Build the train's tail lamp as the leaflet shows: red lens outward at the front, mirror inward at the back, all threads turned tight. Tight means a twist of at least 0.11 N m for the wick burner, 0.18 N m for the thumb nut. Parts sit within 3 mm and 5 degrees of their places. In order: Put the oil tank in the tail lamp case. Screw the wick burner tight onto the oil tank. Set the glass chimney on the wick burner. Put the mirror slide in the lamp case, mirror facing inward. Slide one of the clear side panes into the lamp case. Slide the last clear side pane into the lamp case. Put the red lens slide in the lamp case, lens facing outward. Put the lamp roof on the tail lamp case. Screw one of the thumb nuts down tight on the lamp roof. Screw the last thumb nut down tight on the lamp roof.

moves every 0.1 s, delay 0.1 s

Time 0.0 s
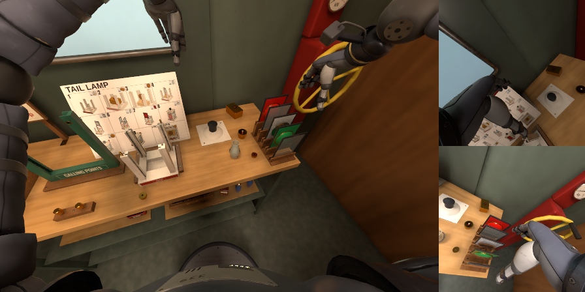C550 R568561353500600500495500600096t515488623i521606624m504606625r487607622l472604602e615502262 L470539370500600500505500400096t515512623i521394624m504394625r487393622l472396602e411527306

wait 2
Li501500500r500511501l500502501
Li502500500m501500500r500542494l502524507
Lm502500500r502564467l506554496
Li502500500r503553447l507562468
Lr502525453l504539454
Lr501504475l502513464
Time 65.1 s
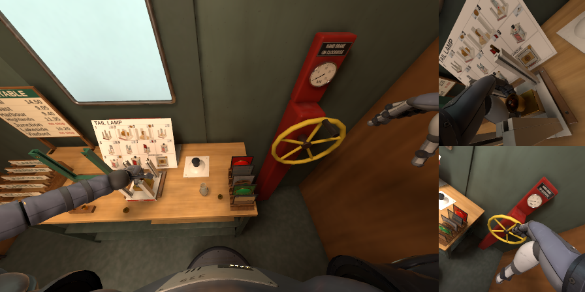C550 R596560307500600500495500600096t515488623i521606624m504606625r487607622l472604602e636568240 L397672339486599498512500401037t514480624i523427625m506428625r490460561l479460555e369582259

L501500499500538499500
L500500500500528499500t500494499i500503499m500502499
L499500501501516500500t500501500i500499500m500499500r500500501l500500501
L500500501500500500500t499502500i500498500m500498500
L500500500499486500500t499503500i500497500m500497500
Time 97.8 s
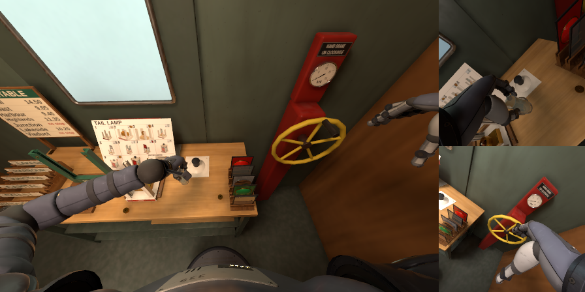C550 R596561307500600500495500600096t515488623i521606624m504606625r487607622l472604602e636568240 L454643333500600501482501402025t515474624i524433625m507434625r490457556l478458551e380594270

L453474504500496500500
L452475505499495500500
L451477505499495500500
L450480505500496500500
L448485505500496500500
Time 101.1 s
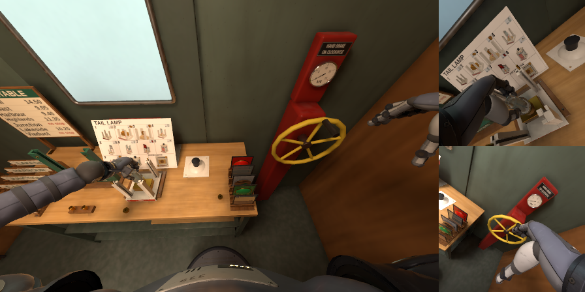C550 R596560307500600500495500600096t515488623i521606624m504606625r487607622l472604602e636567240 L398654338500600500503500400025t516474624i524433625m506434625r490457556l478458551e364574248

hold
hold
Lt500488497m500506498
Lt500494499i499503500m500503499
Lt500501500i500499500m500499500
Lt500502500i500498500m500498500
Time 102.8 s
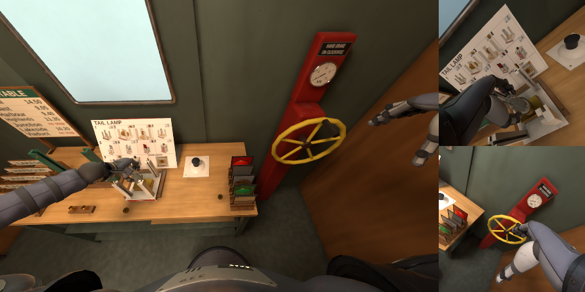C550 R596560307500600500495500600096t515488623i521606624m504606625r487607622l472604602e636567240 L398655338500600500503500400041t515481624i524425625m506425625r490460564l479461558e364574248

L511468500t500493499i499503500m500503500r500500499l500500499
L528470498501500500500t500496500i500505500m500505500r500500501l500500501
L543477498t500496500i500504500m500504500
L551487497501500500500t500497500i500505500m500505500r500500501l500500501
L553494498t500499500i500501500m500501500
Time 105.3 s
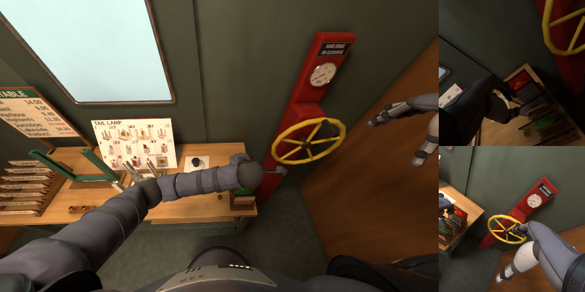C550 R596561307500600500495500600096t515488623i521606624m504606625r487607622l472604602e636568240 L524638332499600508504508400020t515471625i523435626m506436626r490460566l478461559e444609296

L506506499e504498502
Le499499501
hold
L499500500
hold
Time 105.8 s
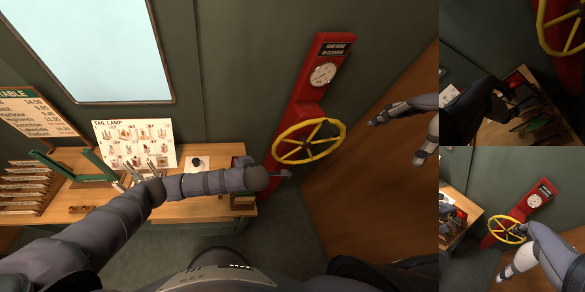C550 R596561307500600500495500600096t515488623i521606624m504606625r487607622l472604602e636568240 L527641331500600509504509400020t515471625i523435626m506436626r490460566l478461559e448608296

L499502500
L499510500e497498502
L499518499t500498499i500502499m500502499e496496504
L499519499t500493499i500504499m500504499e497498502
L499515500501501500500t500496500
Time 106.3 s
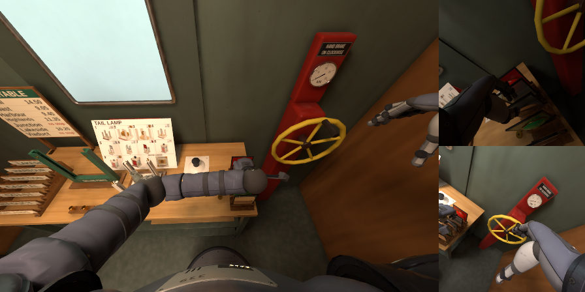C550 R596561307500600500495500600096t515488623i521606624m504606625r487607622l472604602e636568240 L527646331500600509504509400018t515470624i523437625m506436625r490460566l478461559e447607297

L500508500t500494499i500503499m500502499r500500499
L500503499500500500500t501489496i499506498m500505498r500500497l501500498
Lt500498499i500501500m500501500r500501500l501500500
L500499500t500495499i500502500m500503500r500500498l501500498
Lt499508503i501496502m500502502r500500502l500500501
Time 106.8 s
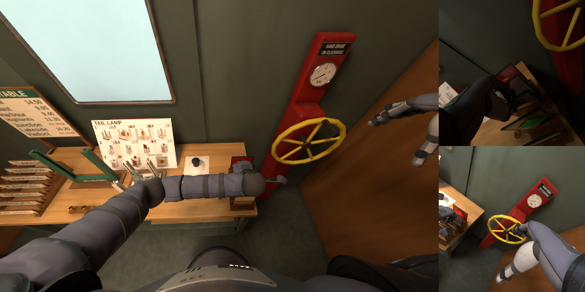C550 R596561307500600500495500600096t515488623i521606624m504606625r487607622l472604602e636568240 L527649331500600509503509400004t516460622i523442624m506441624r490460565l479461558e447608297

hold
L500500500m500504501
Lt500503500m500505500
Lm500506500
Lt501492498i499505499m500502498
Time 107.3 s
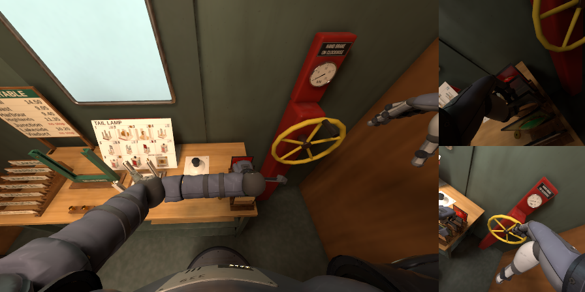C550 R596561307500600500495500600096t515488623i521606624m504606625r487607622l472604602e636568240 L527649331500600509503509400010t515467625i524438626m506446626r490460566l479461559e447608297

Lt501485496i499508498m500505497r500500497l500500498
Lt502479493i498510496m499507494l501500497
Lt502484494i499507497r500500497
Lm499509495r500500497l501499498
Lt502487495m500510495r500500497l500500498
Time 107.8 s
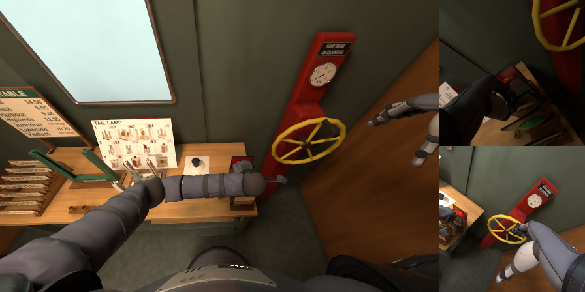C550 R596561307500600500495500600096t515488623i521606624m504606625r487607622l472604602e636568240 L527649331500600509503509400000t515460623i523445624m505446625r490460563l479460556e447608296

Ll500500498
Lr500500497l500500498
hold
Lr500499497l500499498
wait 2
Lr500499499l500499498
hold
L499500499
Lt501487495r499499499
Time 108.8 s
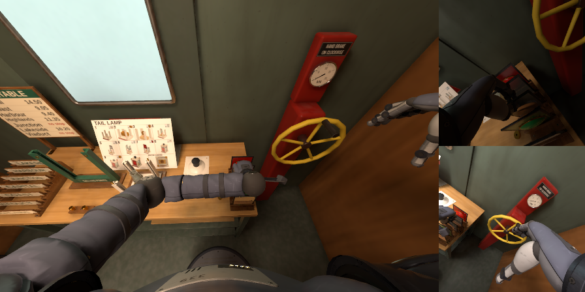C550 R596561307500600500495500600096t515488623i521606624m504606625r487607622l472604602e636568240 L527649331500600509503509400000t516460623i523445624m507446625r490459557l478458551e447608296

hold
hold
L500484500
L499468500e501484513
L496456500e499474520
L491451501e496475519
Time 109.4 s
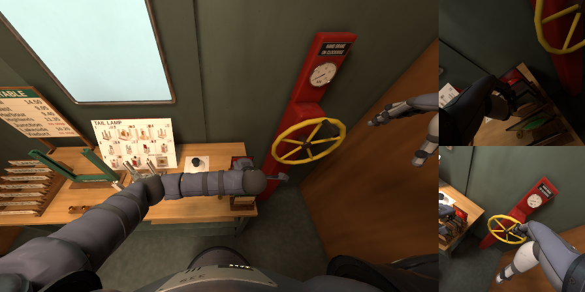C550 R596561307500600500495500600096t515488623i521606624m504606625r487607622l472604602e636568240 L527643331500600509503509400000t516460623i523445624m506446625r490458556l478458551e447605299

L482451503e489480514
L472456504e480483511
L463463506e472485508
L458468507e463480508
L454474507e454469509
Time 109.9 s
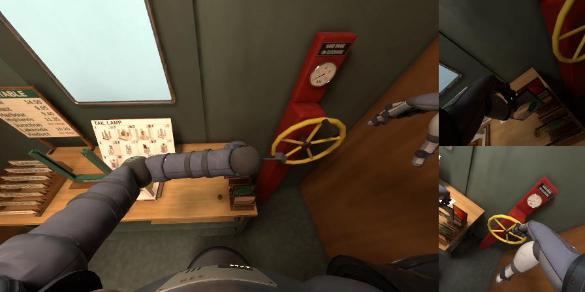C550 R596561307500600500495500600096t515488623i521606624m504606625r487607622l472604602e636568240 L515619333500600509503509400000t516460623i523444624m506447624r490458556l478458551e438594306

L452479508e449466505
L450484508e449478495
L449487508m499508496r500499500e450487487
L448490508e450491481
L448492508500500501500e451490477
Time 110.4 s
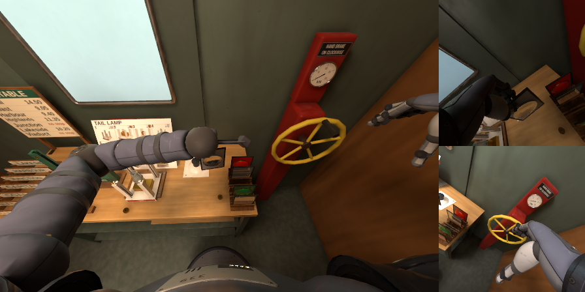C550 R596561307500600500495500600096t515488623i521606624m504606625r487607622l472604602e636568240 L489608337500600509503509400000t516460623i523444624m506447624r490458556l478458551e411582305

L448495508e452490473
L448496508e454490469
L447497508e457492465
L447497508e461494462
L448498509e465492461
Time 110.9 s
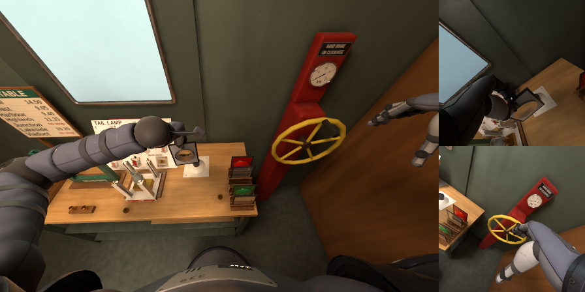C550 R596561307500600500495500600096t515488623i521606624m504606625r487607622l472604602e636568240 L461605342499600509503509400000t516460623i523444624m506447625r490457556l478458551e386577290

L448498509e468487461
L448498508
L447498508
L447498508t499487495i499506498
L448498508
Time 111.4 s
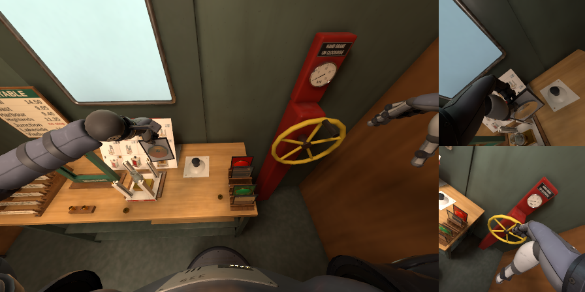C550 R596561307500600500495500600096t515488623i521606624m504606625r487607622l472604602e636568240 L433605346499600509503509400000t516460623i523444624m506447625r490457556l478458551e369571269

L448499508
L448500509
L450505508
L454511507
L469518505
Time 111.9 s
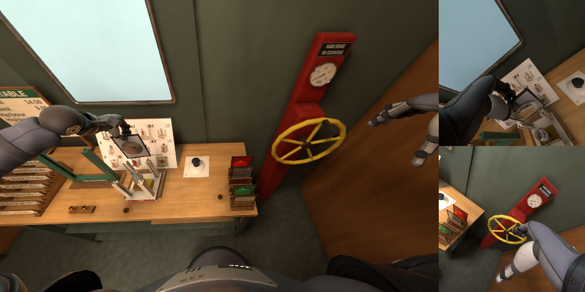C550 R596561307500600500495500600096t515488623i521606624m504606625r487607622l472604602e636568240 L405605351500600509503509400000t515460623i523445624m506447625r490457556l478458551e363564254

L486522502
L497515501
hold
hold
hold
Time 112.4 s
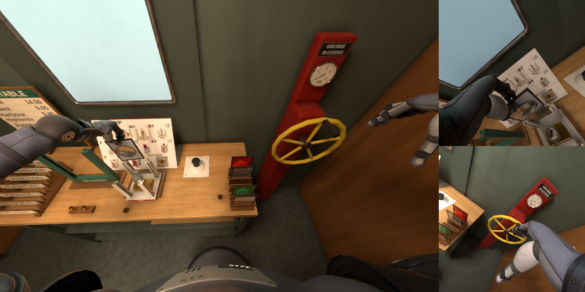C550 R596561307500600500495500600096t515488623i521606624m504606625r487607622l472604602e636568240 L396613352500600509503509400000t515460623i523445624m506447625r490457556l478458551e362564251

L501499499499502500500
L502500500499505500500
L503500501498506499500
L503500501498506499500
L502499500499505500500
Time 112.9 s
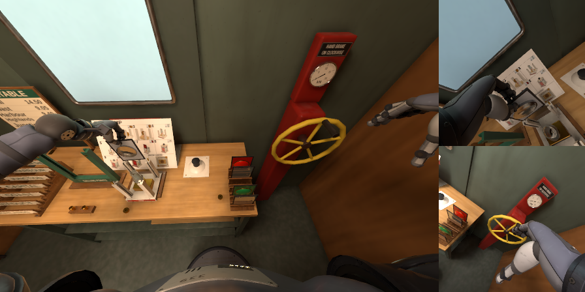C550 R596561307500600500495500600096t515488623i521606624m504606625r487607622l472604602e636568240 L397613352501600507498507400000t515460623i523445624m506447625r490457556l478458551e362565251

L501500500499504500500
L501502500
L501503500
L500503499
hold
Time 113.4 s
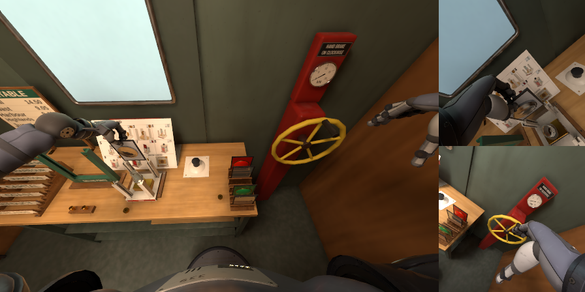C550 R596561307500600500495500600096t515488623i521606624m504606625r487607622l472604602e636568240 L398614353501600506492506400000t515460623i523445624m506447625r490457556l478458551e363565252

hold
hold
L500499500
hold
hold
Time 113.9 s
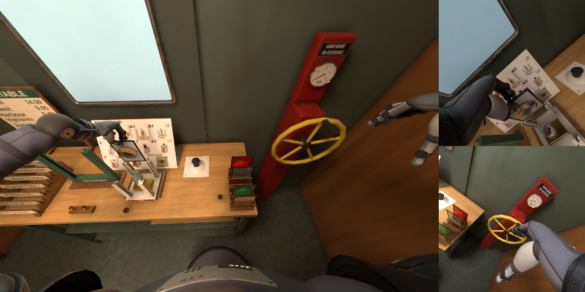C550 R596561307500600500495500600096t515488623i521606624m504606625r487607622l472604602e636568240 L397615352501600506492506400000t515460623i523445624m506447625r490457556l478458551e363565252

hold
hold
L501499500500501500500
L501499501
L501500501
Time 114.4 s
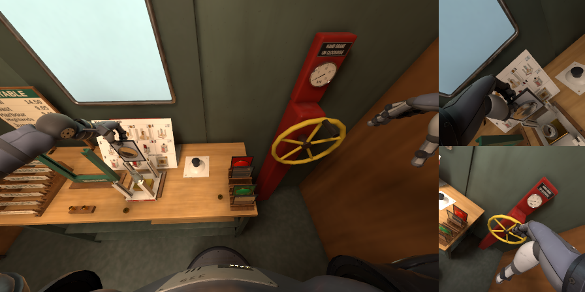C550 R596561307500600500495500600096t515488623i521606624m504606625r487607622l472604602e636568240 L398615352501600505492506401000t515460623i523445624m506447625r490457556l478458551e363565252

hold
L501501500t499487495m500507496
L501502500
L500503500
L500504500
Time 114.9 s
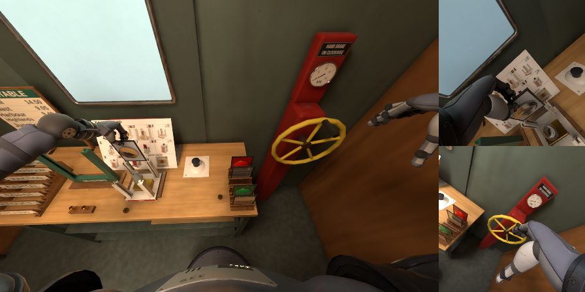C550 R596561307500600500495500600096t515488623i521606624m504606625r487607622l472604602e636568240 L398615353501600505491506401000t515460623i523445624m507447625r490457556l478458551e363565252

L500505499
L500504499
L500503500
L500501500
hold
